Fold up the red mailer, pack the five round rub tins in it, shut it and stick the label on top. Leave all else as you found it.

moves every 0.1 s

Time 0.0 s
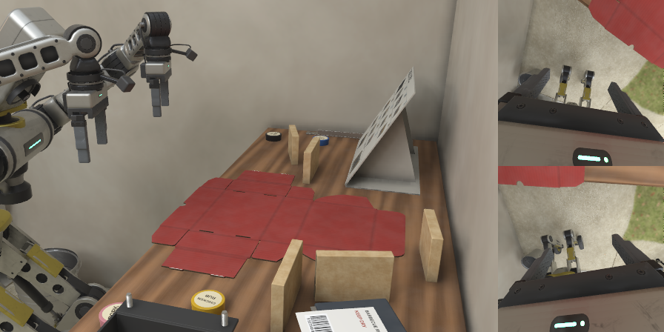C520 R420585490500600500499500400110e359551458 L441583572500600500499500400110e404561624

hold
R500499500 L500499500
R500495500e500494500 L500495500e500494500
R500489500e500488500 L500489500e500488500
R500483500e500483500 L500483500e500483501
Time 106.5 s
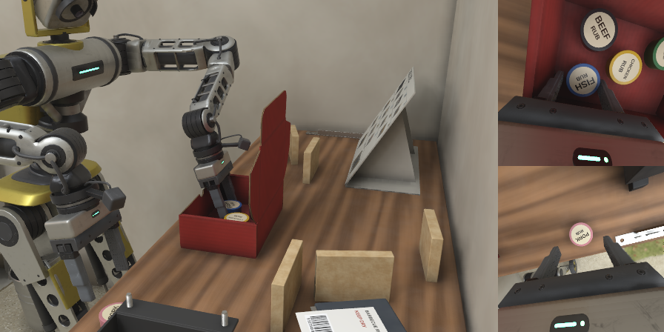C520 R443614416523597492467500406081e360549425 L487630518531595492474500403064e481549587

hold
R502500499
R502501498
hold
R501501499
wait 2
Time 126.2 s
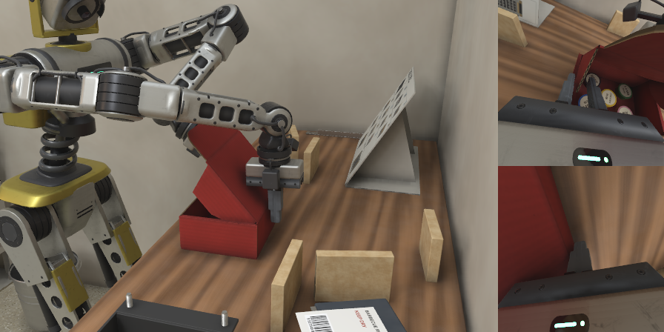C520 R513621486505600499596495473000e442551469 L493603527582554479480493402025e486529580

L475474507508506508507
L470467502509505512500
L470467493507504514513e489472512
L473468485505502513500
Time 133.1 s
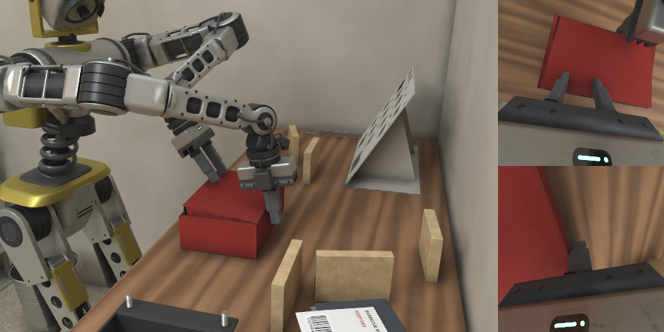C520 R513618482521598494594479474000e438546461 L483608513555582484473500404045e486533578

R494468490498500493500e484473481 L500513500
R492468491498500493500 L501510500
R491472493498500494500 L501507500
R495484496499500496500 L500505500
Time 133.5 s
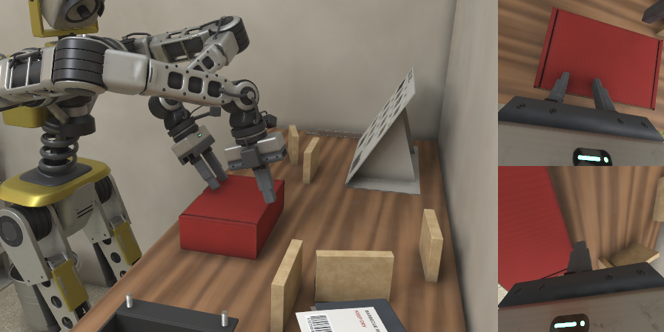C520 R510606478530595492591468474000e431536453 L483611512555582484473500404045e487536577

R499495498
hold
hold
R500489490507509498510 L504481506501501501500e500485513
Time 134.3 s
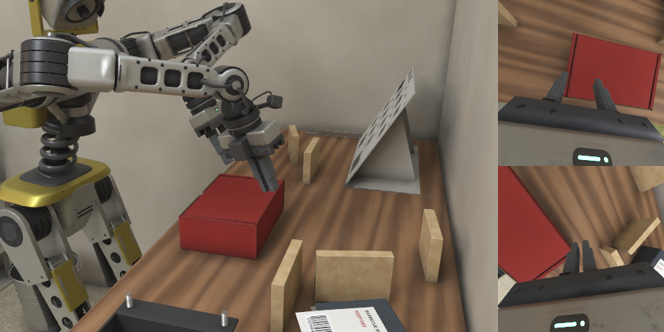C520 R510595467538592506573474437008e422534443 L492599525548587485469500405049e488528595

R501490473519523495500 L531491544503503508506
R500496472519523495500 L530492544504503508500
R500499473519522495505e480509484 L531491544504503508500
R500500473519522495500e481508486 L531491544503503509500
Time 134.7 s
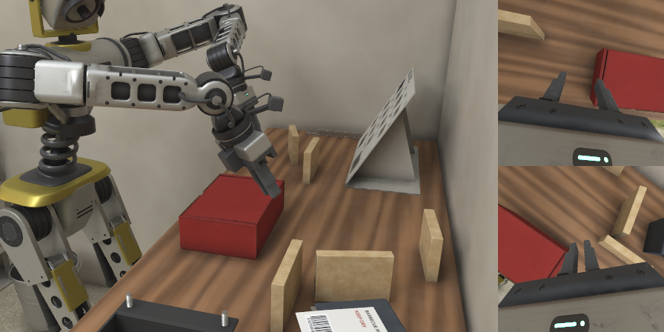C520 R510593455548586517546492412013e413538436 L505595544536592487465500406055e485530620

R500500472518523495500 L530491544503504508506
R500500472518523495500 L530491544504504508500e486505534
R501499472519522495505 L528492541504503508500e488504525
R501500471519522495500 L518495525502502505500
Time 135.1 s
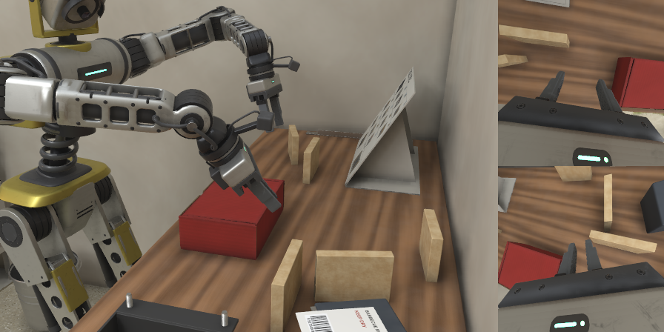C520 R510593443561576522514516402018e406542430 L517592562524596489461499408061e479533635

R501500471518523495500 L507499509
R500499471518523495500
R500499471519523495505
R500500470519522495500e488506495
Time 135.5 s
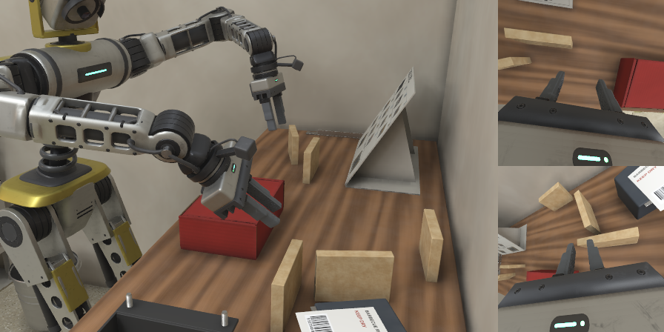C520 R510593431573566518484543411023e399547427 L517592563524597489460500408061e479533636

R500500470518522495503
R500499469518523495500
R500500470519523495500
R499500470519523495500
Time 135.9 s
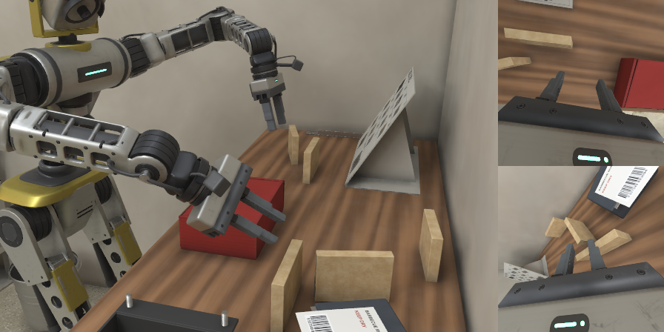C520 R510593418582556509461567436026e395549426 L517592563524597490460500408061e479533636

R499500469518523495505
R499503468518523495500
R499507469518523495500
R499514469518523495500e504502501
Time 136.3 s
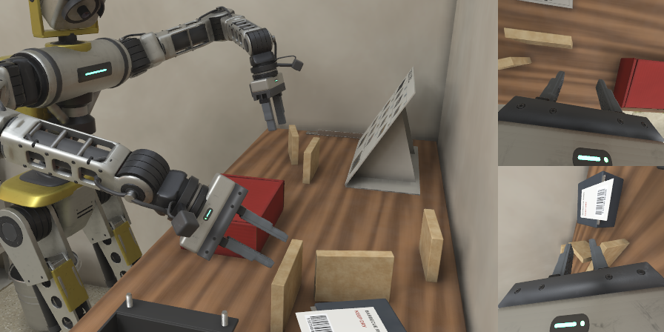C520 R510595404587550494451582472031e394550425 L517592563524597490460500408061e479533636

R499520469519522495505e508504503
R498526468519523495500
R498526470517522495500
R499517482510513497500
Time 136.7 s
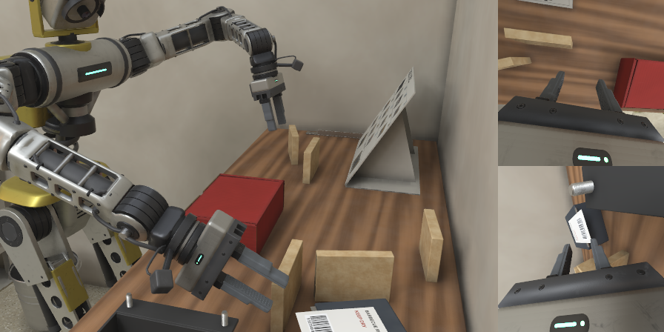C520 R509605392586547480454588510036e398552427 L517592563524597490460500408061e479533636

hold
R500500499500501500500
hold
R500500500500500500500
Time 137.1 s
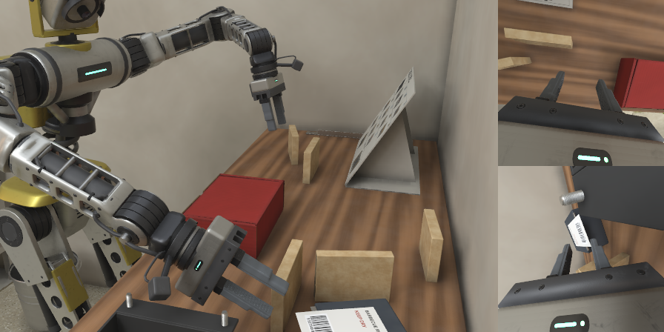C520 R509605391586547479455588511036e399553427 L517592563524597490460500408061e479533636

hold
hold
R516507496
R531515492499499500500
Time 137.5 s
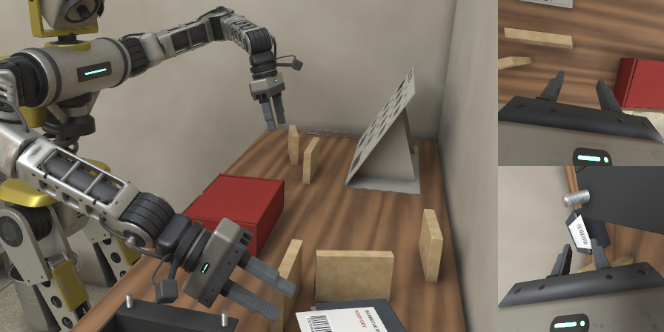C520 R514607390586547479455588511036e402556428 L517591563524597489460500408061e479533636

R532519492500499500500
R523515493500500500494 L500500500
R514507498500500500500
R507502500500500500468
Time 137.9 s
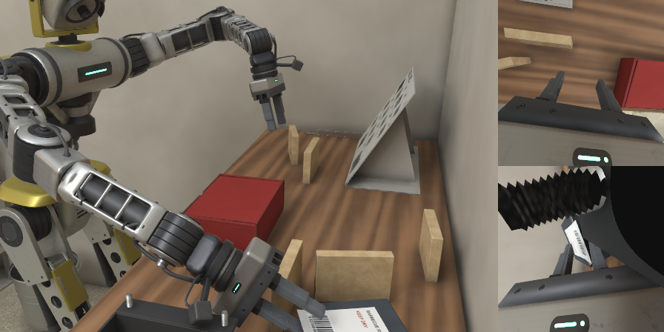C520 R522612388586547480454588511015e416568438 L518592563524597490460500408061e479533636

R498495500
R493499501
R494501500
hold
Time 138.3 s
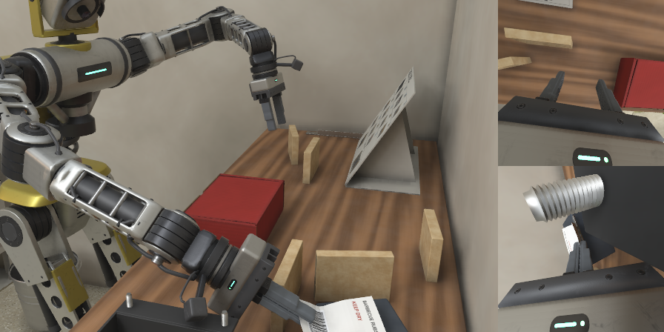C520 R520610388586546480455589510000e413567435 L517591563524597489460500408061e479533636

hold
hold
R501493500
R504484500
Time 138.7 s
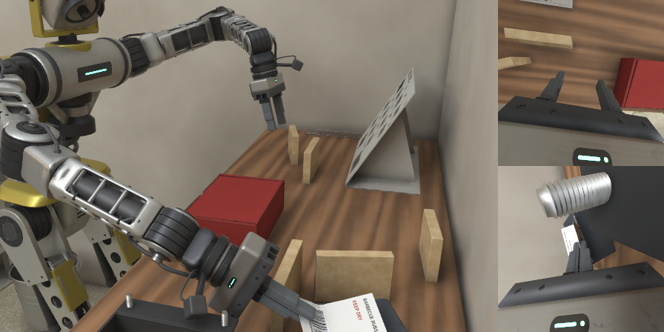C520 R520609388586547480455589511000e413566435 L517592563524597490460500408061e479533636

R508477501
R511476502
R513474502
R514472502
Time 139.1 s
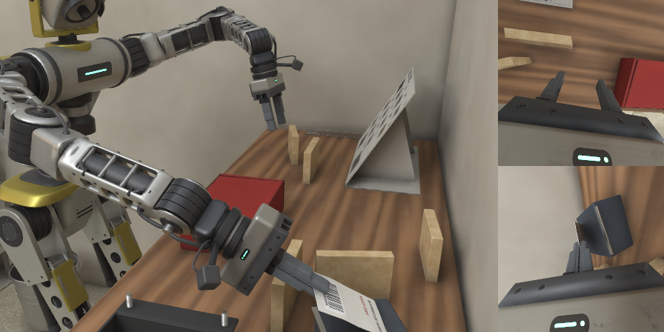C520 R525598389586547480454588511000e416561436 L517592563524597490460500408061e479533636

R513471501
R511470501
R509469501
R506468501
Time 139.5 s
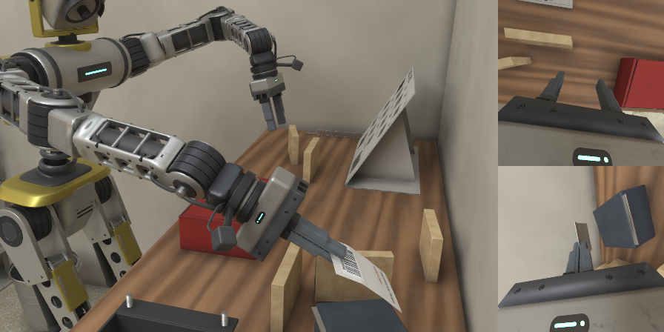C520 R530585389586547480454588511000e422556441 L517592563524597490460500408061e479533636

R503479500
hold
hold
hold
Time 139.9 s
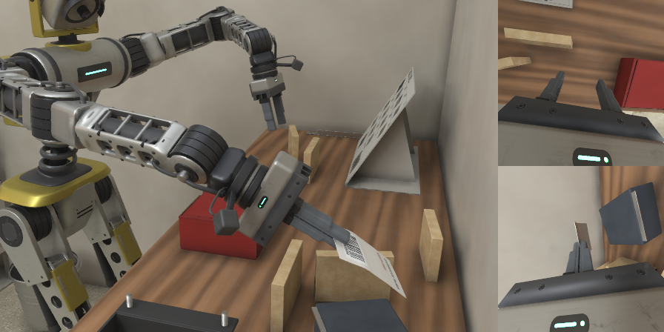C520 R530581389586547480454588511000e424553442 L517592563524597490460500408061e479533636

R496500512500497500500e482491485 Le500500500
R493500524500493501500e470485477
R489502528500491501500
R489501531500490501500
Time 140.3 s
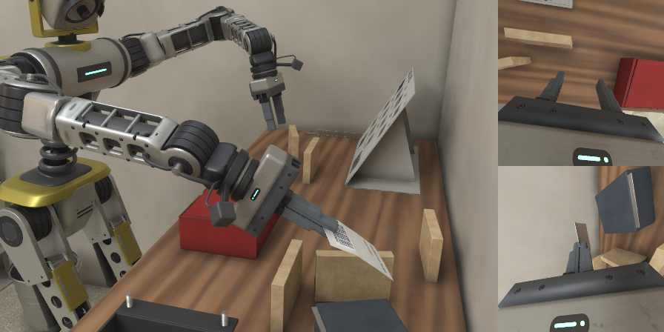C520 R527582399587547488453588506000e415549435 L517591563524597489460500408061e479533636

R486501541499487502500
R482500552499484502500
R480500557500483502500
R480501558500482502500
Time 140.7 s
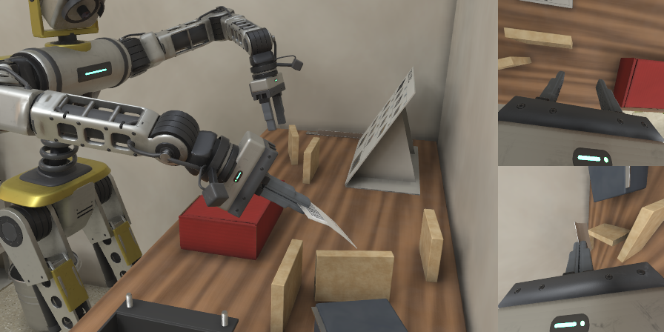C520 R519582420586550507450587494000e402545429 L517591563524597489460500408061e479533636

R480501558499481502500e482496493
R480500558499481502500e486496495
R480500558499482503500e489496497
R480501558499482503500e492499498
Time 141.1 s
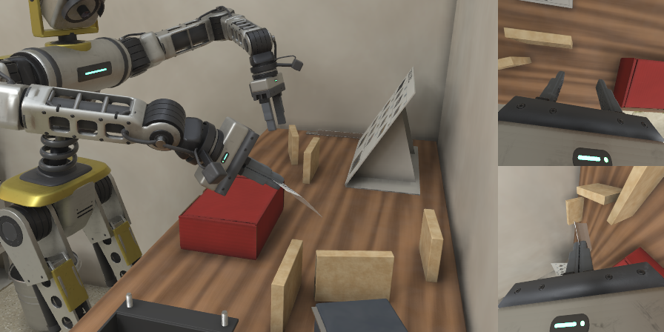C520 R511582445580553528451585479000e396543426 L517592563524597490460500408061e479533636

R479501557500482502500e494502498
R479501557500482502500e498501499
R479501557499482502500e500499500
R479501557499481502500e506499502
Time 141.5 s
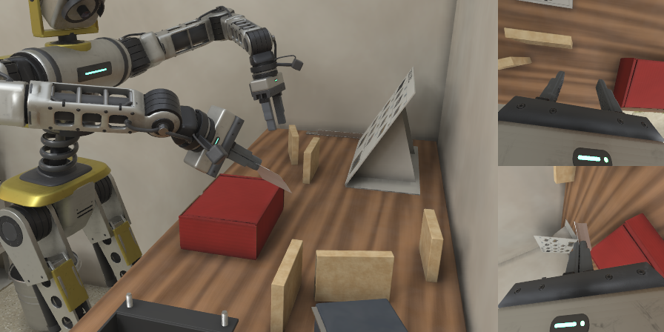C520 R501583469569556547456583466000e394543426 L517591563524597489460500408061e479533636

R478501557500482503500
R478501557500482503500
R478500556499482502500
R479501552499483502500
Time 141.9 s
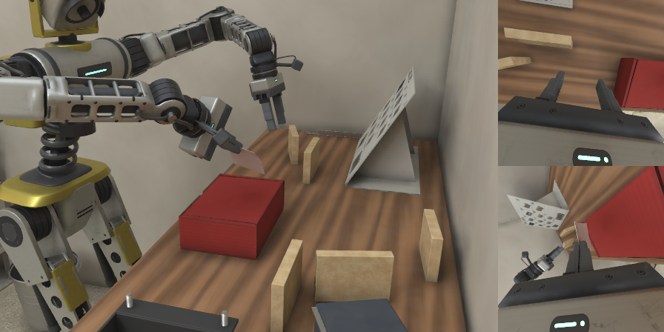C520 R492583493552558562463581454000e398542427 L517592563524597490460500408061e479533636

R487501533500489501500
hold
hold
R500499499 L500500500
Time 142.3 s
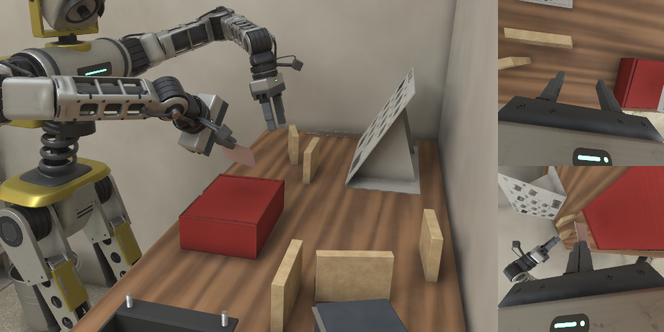C520 R490583499548559566466581452000e401543428 L517591563524597490460500408061e479533636

R500502500 L499500498500502500497
R500513499500498500500 L493502484502512501500
R500525497500496500500e504514500 L487504468505524502500
R499528493e501515499 L484504459506530502500
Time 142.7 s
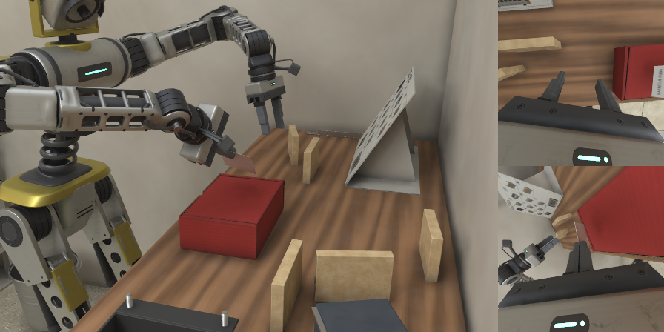C520 R490590498545559567468581451000e401546428 L514593554519597489440503420058e481532631

R498525490500499500500e497513498 L483503459505530502495
R497523488 L482504461505530503500
R497524486 L483504461505530503500
R497525486 L484504460505530503500
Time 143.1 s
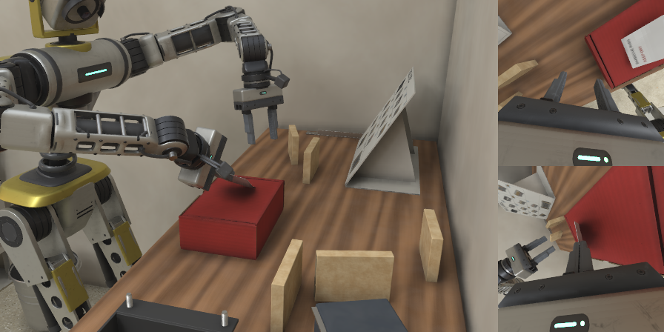C520 R489600493545558568468581451000e400552427 L506594537510599490411505455053e487532615

R497526488 L484504460505530502495e506498458
R498523492 L483504461506531502500
R499518494 L483503462506531502500
R499510497 L484504462505530503500
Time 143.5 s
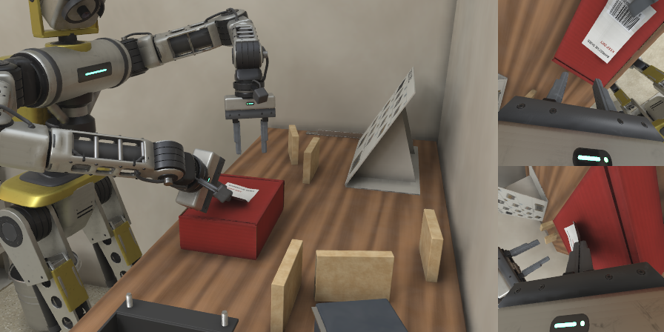C520 R488609489545558568468581451000e398558427 L499596520503600496400503499048e489532596

L485508463504528503497
L488522471503522502500
R500499501500500500514 L492536480502515501500e498517474
R501497502 L496536491501507500500e500517485
